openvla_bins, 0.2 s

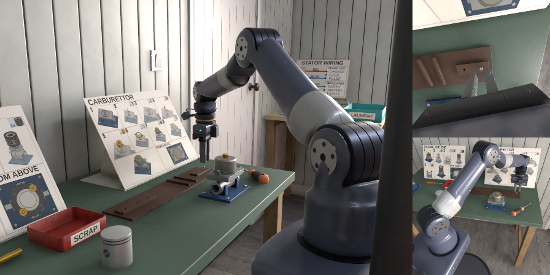R -5 69 1259, -1 98 21, 35 -20 92, 20. Base. Camera 382, 0 -98 -21

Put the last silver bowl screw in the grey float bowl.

128 130 129 128 128 128 46 128 128 128
